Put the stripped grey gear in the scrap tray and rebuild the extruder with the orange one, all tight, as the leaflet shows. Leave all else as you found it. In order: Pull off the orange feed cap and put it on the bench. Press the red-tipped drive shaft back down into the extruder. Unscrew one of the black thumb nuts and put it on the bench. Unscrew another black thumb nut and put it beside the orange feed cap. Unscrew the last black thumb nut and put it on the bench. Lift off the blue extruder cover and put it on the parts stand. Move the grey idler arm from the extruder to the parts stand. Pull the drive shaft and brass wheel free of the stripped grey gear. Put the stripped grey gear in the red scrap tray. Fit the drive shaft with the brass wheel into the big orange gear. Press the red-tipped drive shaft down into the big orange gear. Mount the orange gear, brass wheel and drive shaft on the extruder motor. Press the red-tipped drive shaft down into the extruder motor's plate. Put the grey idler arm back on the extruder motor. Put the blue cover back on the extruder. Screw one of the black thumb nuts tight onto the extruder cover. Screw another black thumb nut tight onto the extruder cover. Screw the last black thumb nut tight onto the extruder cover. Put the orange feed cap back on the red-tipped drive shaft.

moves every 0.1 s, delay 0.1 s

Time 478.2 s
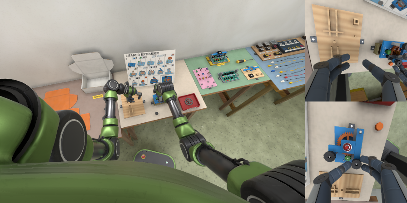C564 R511713357501600497543497410021t500480644i512517646m488519646e544650261 L468708353524597506595476522029t500524645i512477646m488477646e446657260 E513563

R501499498500479500500
R501499498500458500500t500501500
R500498498500441500500
R499498499500433501500
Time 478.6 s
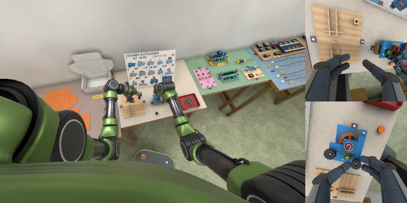C564 R511714357502600497559496419022t500479644i512517646m488519646e544650262 L468708353524597506595476522029t500524645i512477646m488477646e446657260 E513563

R499498499501430501500
R500498499501430501500t500502500
R500498498500429501500
R501498498500430501500
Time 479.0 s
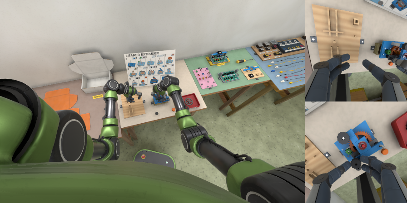C564 R511713357504600500600496493021t500480644i512517646m488519646e544644273 L468708353523597506595476522029t500524645i512477646m488477646e446657260 E513563

R501498498499430501500
R501499498499430501500t500502499
R501499498499429500500
R501498498499429500500
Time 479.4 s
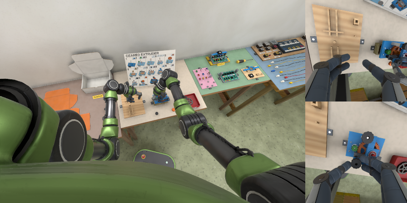C564 R511713357503600502581496559021t500480644i512518646m488519646e542637283 L468708353523597506595476522029t500524645i512477646m488477646e446657260 E513563

R501498498499430500500
R501498498499430500500
R501498498499430500500
R501498498499429500500
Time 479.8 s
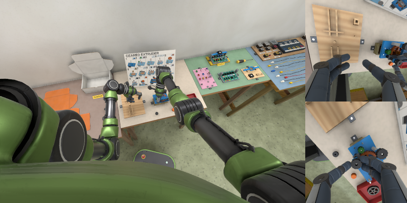C564 R511714357501600503514497599021t500481644i512518646m488519646e535625295 L468708353523597506595476522029t500524645i512477646m488477646e446657259 E513563

R502498498500429500500
R502498498500429499500t500501500
R502498498500430499500
R502498498500430499500
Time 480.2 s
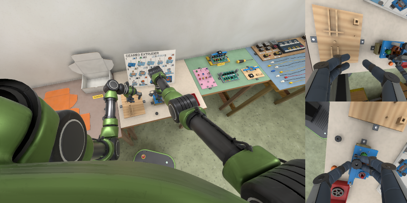C564 R511713357497600502430497572021t500481644i512518646m488519646e529626291 L468708353524597505595476522029t500524645i512477646m488477646e446657259 E513563

R502499498500430499500
R501499498500430499500
R501499499500430499500
R501499499500429499500
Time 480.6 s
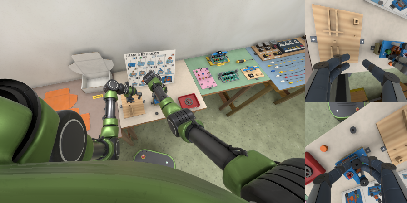C564 R511713357497600500401497510020t500481644i512518646m488519646e530635282 L468708353524597506595476522029t500524645i512477646m488477646e446657260 E513563

R501499499501429499500
R501499499501429500500t500501500
R501499499501430500500t500500499
R501500499501430500500t500500499
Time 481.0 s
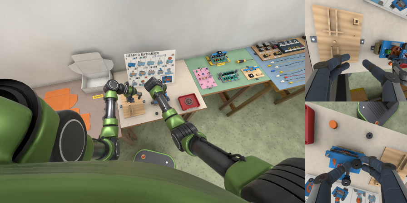C564 R511713357498600497424497435021t500481644i512518646m488519646e535645269 L468708353524597506595476522029t500524645i512477646m488477646e446657260 E513563

R500500499501431500500t500500499
R500500500501433500500t500496502i500500501m500500501
R500499500502449500500t500495502i500498501m500498501
R501499500502469500500t500496502m500497501
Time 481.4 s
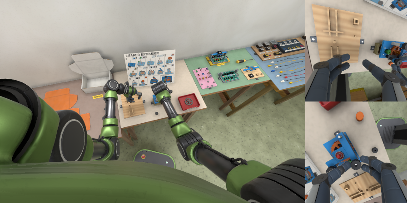C564 R511714357500600496493496400022t500479644i512518646m488519646e541650261 L468708353523597506595476522029t500524645i512477646m488477646e446657260 E513563

Rt500501500i500499500m500499500
Rt500514496i500491497m500491497
Rt500504500i500499500m500499500
Rt500503501m500501500
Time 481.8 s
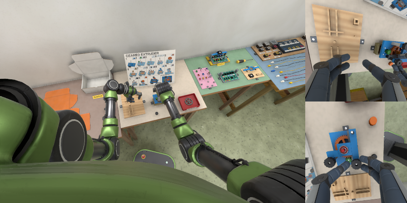C564 R511713358501600498520498402020t500479644i512516646m488517646e542650260 L468708353524597506595476522029t500524645i512477646m488477646e446657260 E513563

Rt500506498i500493497m500494498
Rt500517493i500485494m500486495
Rt500520490i500482492m500482493
R501499498500508500500t500517492i500485494m500485494
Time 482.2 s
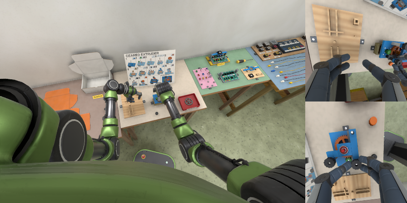C564 R511714358501600498520498402015t500482644i512514646m488515646e543650260 L468708353523597506595476522029t500524645i512477646m488477646e446657260 E513563

R501499498500527500500i500485494
R501499498500547500500t500515494i500486495
R501499499500561500500t500512495i500489496m500488496
R501499499501568500500t500510497i500492497m500490497
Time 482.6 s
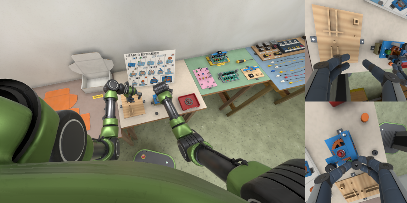C564 R511714357500600497487497401014t500482644i512513646m488515646e541650261 L468708353523597506595476522029t500524645i512477646m488477646e446657260 E513563

R501499499501570500500
R501499499501571499500
R502499499501571499500i500492497m500491497
R502499499501571499500
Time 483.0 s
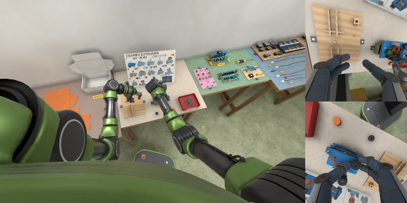C564 R511714357497600498415497448015t500482644i512513646m488515646e534644271 L468708353523597506595476522029t500524645i512477646m488477646e446657260 E513563

R502499499500571499500t500509497i500493498m500492497
R502499498500571500500t500510496i500492497m500490496
R502499498500570500500t500512495i500490496m500489496
R502499498500570500500t500513495i500489496m500488496
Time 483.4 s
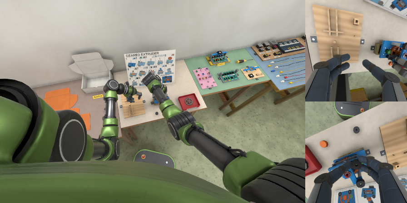C564 R511714357497600501401497515015t500482644i512513646m488515646e530636281 L468708353524597506595476522029t500524645i512477646m488477646e446657260 E513563

R502499498499570500500
R502499498499571500500
R501499498499571500500
R501499498500571501500
